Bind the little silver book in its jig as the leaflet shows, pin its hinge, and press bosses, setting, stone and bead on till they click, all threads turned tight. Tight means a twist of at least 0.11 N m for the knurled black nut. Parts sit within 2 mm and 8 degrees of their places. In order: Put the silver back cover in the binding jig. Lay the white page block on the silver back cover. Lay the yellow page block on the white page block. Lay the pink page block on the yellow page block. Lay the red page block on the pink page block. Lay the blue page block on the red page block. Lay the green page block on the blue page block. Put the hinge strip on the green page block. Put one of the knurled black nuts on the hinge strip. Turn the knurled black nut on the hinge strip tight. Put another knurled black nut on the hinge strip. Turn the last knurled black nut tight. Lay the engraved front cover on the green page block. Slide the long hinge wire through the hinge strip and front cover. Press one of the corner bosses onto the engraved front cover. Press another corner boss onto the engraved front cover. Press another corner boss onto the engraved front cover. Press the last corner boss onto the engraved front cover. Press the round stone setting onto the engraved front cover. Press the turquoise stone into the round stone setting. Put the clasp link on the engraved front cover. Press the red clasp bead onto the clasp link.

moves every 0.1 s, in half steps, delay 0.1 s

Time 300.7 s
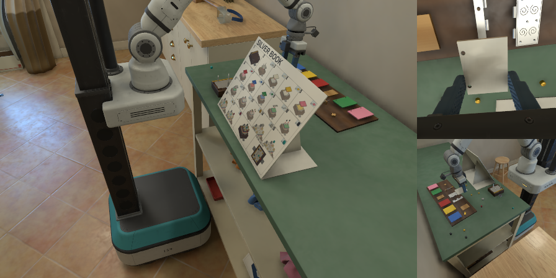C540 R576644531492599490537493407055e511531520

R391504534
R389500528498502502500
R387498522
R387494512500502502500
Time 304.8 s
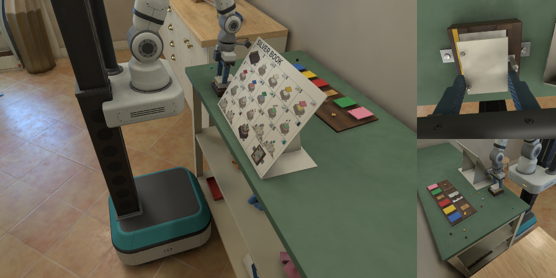C540 R512653528488599496531500405055e481511517

R500512500
R502524500
R502526500
R500518500500502500511
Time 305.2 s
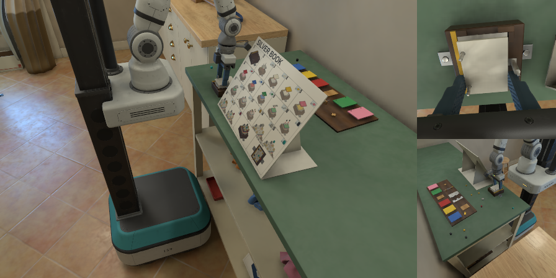C540 R512656528488599496531500405055e484512518

R498508500
hold
hold
hold
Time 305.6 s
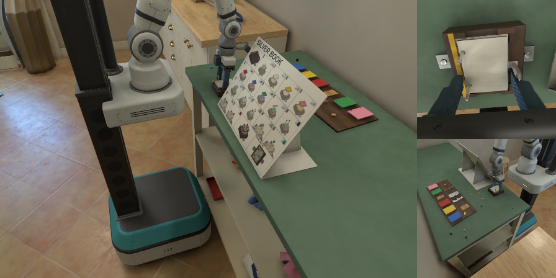C540 R512657528488599497530500405066e486513519

hold
R500498500
R500480500
R500458500
R504446502
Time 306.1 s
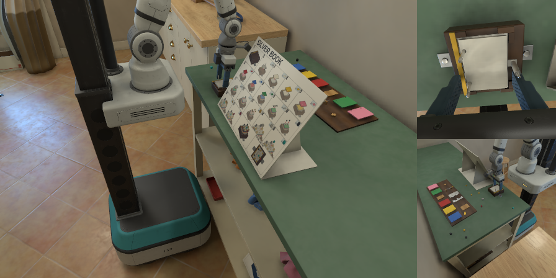C540 R512655528488599496530500405066e484513518

R514448507498498500500
R541462522
R569478535496498500503
R588492543
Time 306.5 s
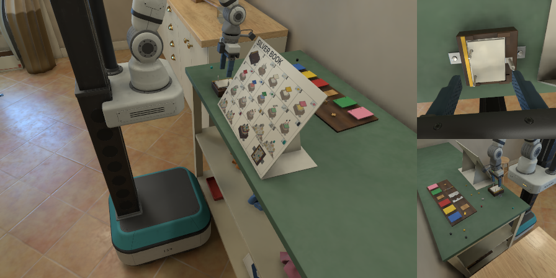C540 R518645531489599495531499405066e476509516

R596500548498496498500
R600498544498496498500
R603494538
R605488532500498498500
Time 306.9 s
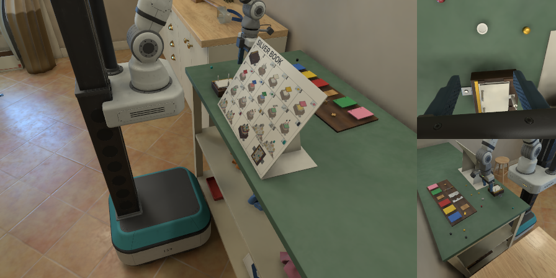C540 R538644540489599493533497406069e487515522

R605484526502496498500
R605480520
R605482518502498498500
R605492518502498498500
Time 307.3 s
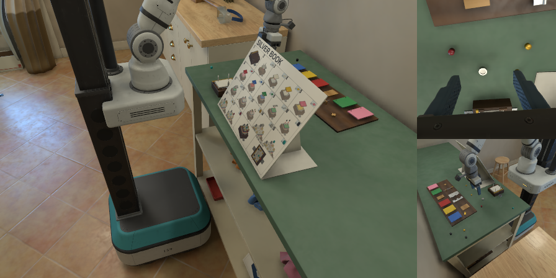C540 R560640546490599494535498406069e499522525

R605502518502498498500
R605516518502498498500
R603528518502496498500
R599540520
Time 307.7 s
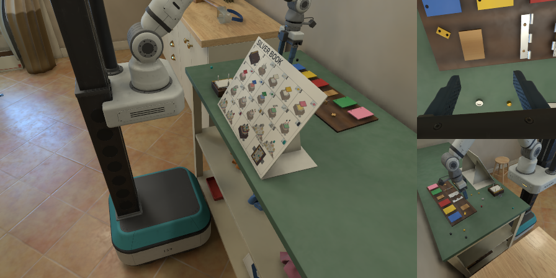C540 R583642550490599495537499407069e512534527

R593548519502498500500
R579550517502498500500
R562548512500498498500
R536538507500498498500
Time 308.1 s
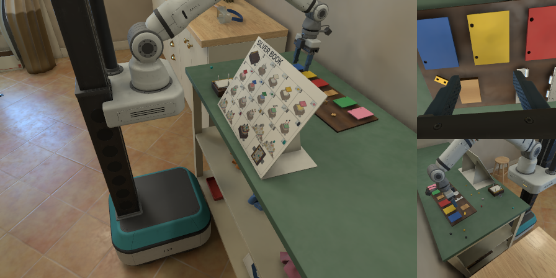C540 R601651554490599496539500408069e526553531

R518526503
R506514500
R502506500
hold
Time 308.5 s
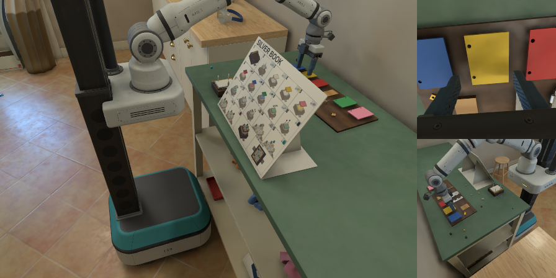C540 R605656554490599496539500408069e530561532

hold
hold
R502514496500500500497
R504528492
R502528492
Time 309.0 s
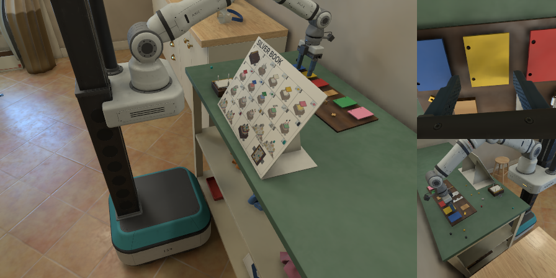C540 R605658554490599496539500408067e530561532

R500514496
R498504500
hold
hold
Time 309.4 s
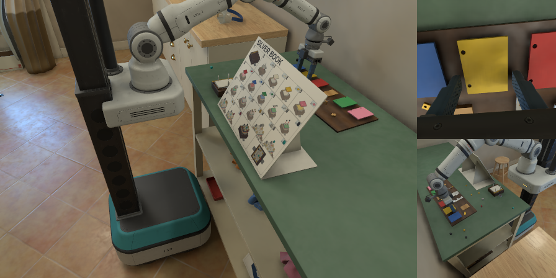C540 R606661553490599496539500408066e531564531

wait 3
R500498500500500500480
hold
hold
R500500500
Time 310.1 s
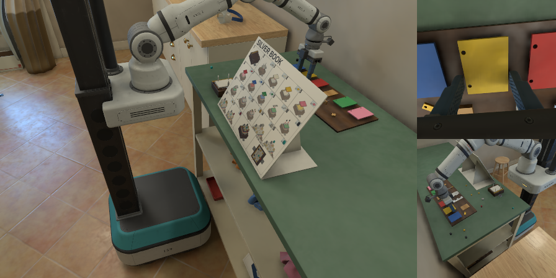C540 R606661553490599496539500408056e531564531

hold
hold
R498490500
R496470498
R482450495
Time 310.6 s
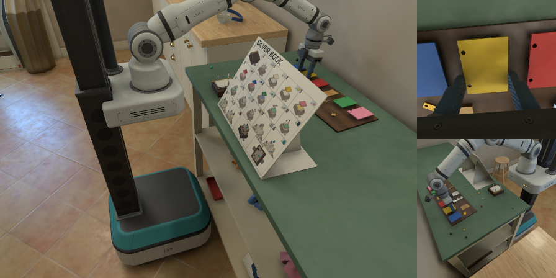C540 R606660553490599496539500408055e531563531

R454438492500502498500
R428436487
R412438485498502500500
R405450483498504502500
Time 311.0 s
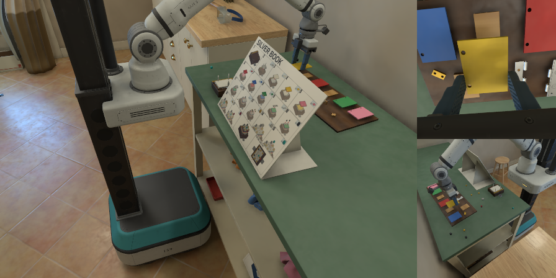C540 R595648551492600496538499408055e524549530

R399462484
R393474484498502500500
R390486486498502500500
R388498486498504502500
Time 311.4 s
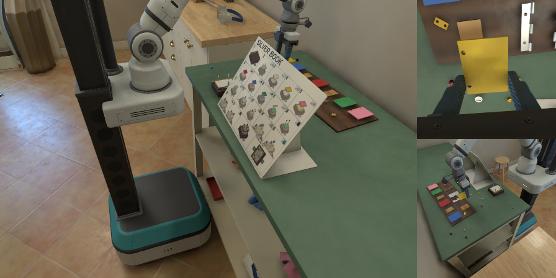C540 R573641548492600495536498407055e509530527

R390506486498504502500
R391508482
R391508478
R393504472500502502500
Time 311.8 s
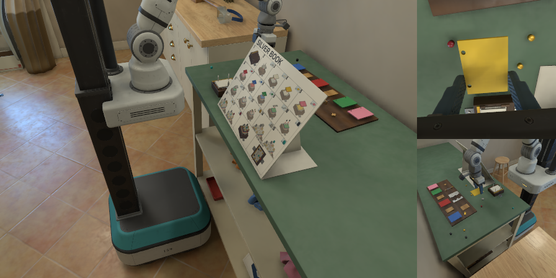C540 R550642544492599494535497406055e495520524

R395498466500504502500
R397492460502504502500
R400490454
R408494453502502502500
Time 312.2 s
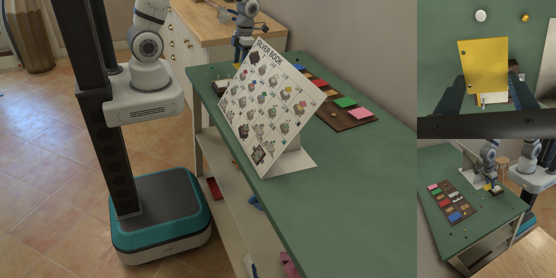C540 R528642536491599495532498405055e482512520

R421502459502502502500
R443508470502502502500
R467514483
R484514491
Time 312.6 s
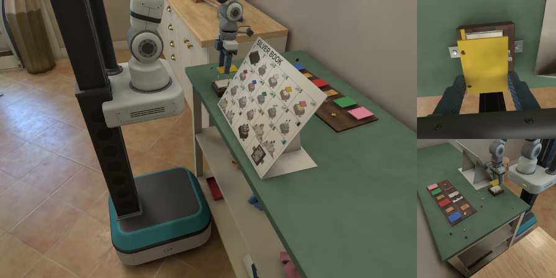C540 R513642528490599496531500405055e471507514

R494510498
R500504500
hold
hold
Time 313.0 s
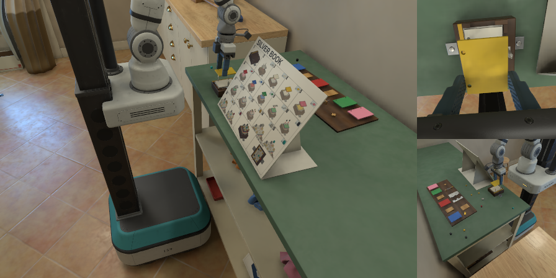C540 R512644528490599496531499405055e472507514

R500500500
hold
R500508500
R500522500
R500530500502500500500
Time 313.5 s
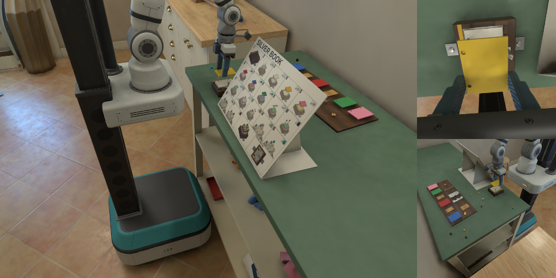C540 R512646528490599496531499405055e472508515

R500530500
R500524500
R498518500
R500512500
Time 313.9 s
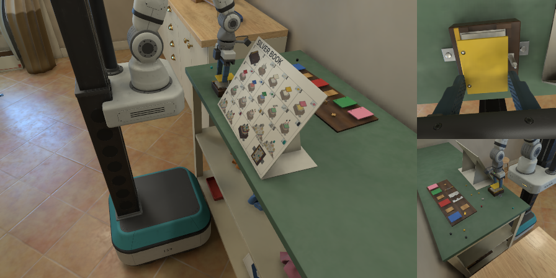C540 R512651528490599497531500405055e479510516

R500506500
hold
hold
R500510500
R500522500
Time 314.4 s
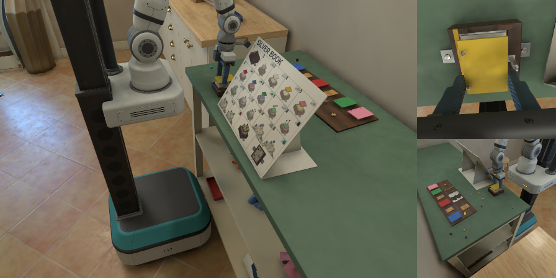C540 R512653528490599497531500405055e480511517

R500522500
R500514500500500500511
hold
hold
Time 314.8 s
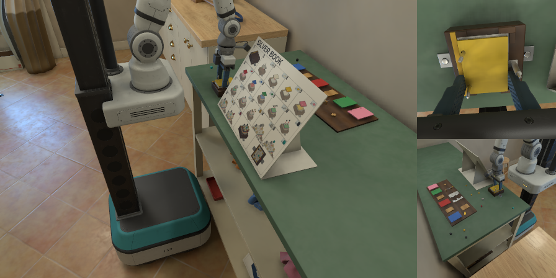C540 R512657528490599497531500405055e485513518

R500500500
R500496500
R500476500
R502456500
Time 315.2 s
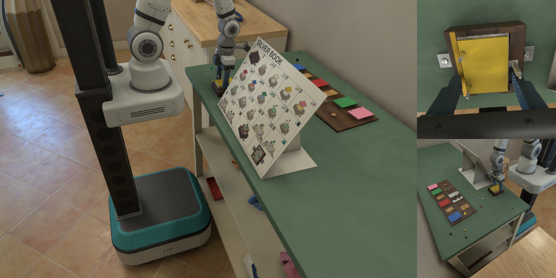C540 R512657528490599497531500405066e484513518

R508448502498500500500
R522454509494502500500
R555470522490502500500
R585484533486502499503
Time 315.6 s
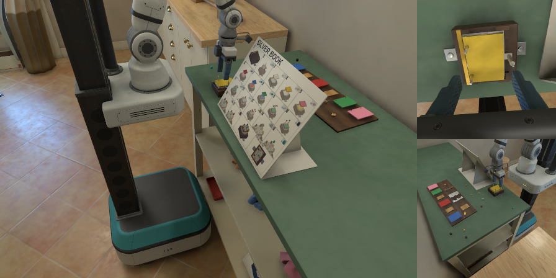C540 R514647529490599495531498405066e476509516

R603496538484502499500
R607504534484500499500
R609504518486500497500
R614502500490500496500
